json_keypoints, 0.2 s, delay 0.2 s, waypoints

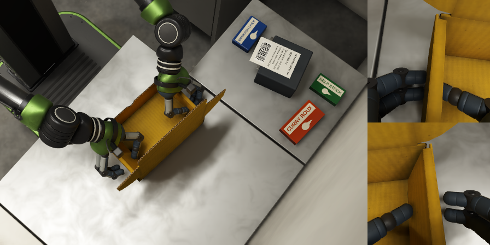R 529 -125 804, 59 -11 -80, -12 -99 4, 35, tips 0 -27 128, 12 25 130, -12 25 130. L 552 96 793, 60 -5 -80, -6 -100 1, 4, tips 0 11 128, 12 -10 129, -12 -10 129. Base. Camera 764 -189 2030, -16 19 -97, 76 65 1
{"right": {"points": [457.4, -112.3, 899.4, 532.2, -97.8, 802.7, 525.3, -152.3, 804.8], "thumb": [0.0, -27.0, 127.8], "index": [11.5, 25.2, 129.8], "middle": [-11.5, 25.1, 129.7]}, "left": {"points": [479.3, 102.0, 888.7, 550.9, 84.4, 793.2, 552.4, 108.1, 793.0], "thumb": [0.0, 10.9, 127.8], "index": [11.5, -9.6, 129.4], "middle": [-11.5, -10.3, 129.5]}, "base": [0.0, 0.0, 0.000]}

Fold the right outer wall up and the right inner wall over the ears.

{"right": {"points": [458.3, -112.0, 897.2, 532.3, -102.4, 800.4, 526.5, -148.5, 802.6], "thumb": [0.0, -22.1, 126.9], "index": [11.5, 21.0, 128.7], "middle": [-11.5, 20.7, 128.7]}, "left": {"points": [476.8, 101.2, 874.4, 550.1, 85.7, 780.1, 551.3, 105.6, 779.9], "thumb": [0.0, -2.8, 119.2], "index": [11.5, -0.1, 124.7], "middle": [-11.5, 0.2, 123.9]}, "base": [-0.4, 0.8, 0.000]}
